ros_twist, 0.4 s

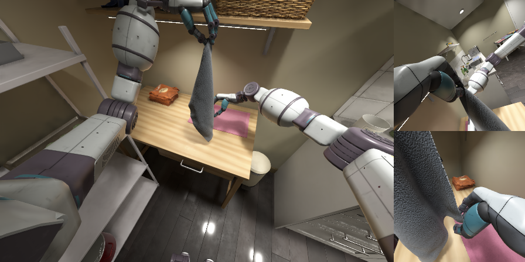R 799 48 971, -37 45 -81, 71 70 7, 26, tips 21 36 152, 30 81 154, 6 83 154. L 722 95 1370, 1 -50 -87, 0 87 -50, 0, tips 22 -51 152, 28 -70 155, 6 -65 152. Base. Head 12 48. Camera 152 16 1506, 66 14 -74, 21 -98 0

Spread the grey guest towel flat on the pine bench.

right_twist: {linear: {x: 0.000, y: 0.000, z: 0.000}, angular: {x: 0.00, y: 0.00, z: 0.00}}
right_gripper: {position: 0.020}
right_thumb: {thumb_x: -0.001, thumb_y: 0.011, thumb_z: 0.000}
right_index: {index_x: 0.000, index_y: -0.011, index_z: 0.001}
right_middle: {middle_x: 0.000, middle_y: -0.016, middle_z: -0.002}
left_twist: {linear: {x: 0.000, y: 0.000, z: 0.000}, angular: {x: 0.00, y: 0.00, z: 0.00}}
left_gripper: {position: 0.000}
left_thumb: {thumb_x: 0.000, thumb_y: 0.000, thumb_z: 0.000}
left_index: {index_x: 0.000, index_y: 0.000, index_z: 0.000}
left_middle: {middle_x: 0.000, middle_y: 0.000, middle_z: 0.000}
cmd_vel: {linear: {x: 0.000, y: 0.000}, angular: {z: 0.000}}
head: {pan: 0.00, tilt: 0.00}
